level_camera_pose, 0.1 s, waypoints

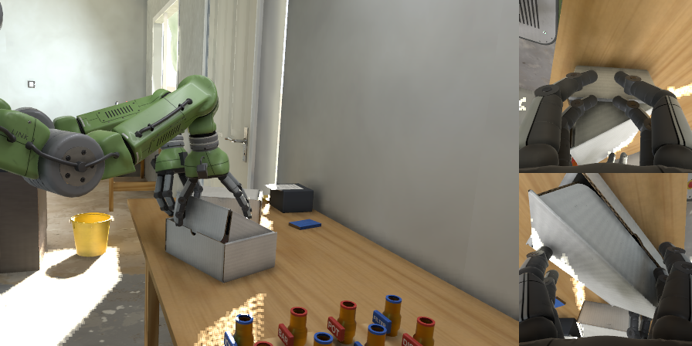R -85 258 933, 15 98 14, -99 16 -2, 126, tips 17 -73 147, 18 73 147, -18 74 147, -18 -74 147. L -175 282 1047, 20 96 -19, 69 0 72, 20, tips 18 18 147, 18 -18 147, -18 -19 147, -18 18 147. Base. Camera 372, 1 17 99, 100 -6 0
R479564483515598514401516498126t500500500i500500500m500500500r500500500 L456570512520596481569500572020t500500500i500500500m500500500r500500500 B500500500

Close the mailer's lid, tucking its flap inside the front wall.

R478567482516598515401516502126t501505501m500496502 L456574512518597483569500572020t500501500i500500501m500484505
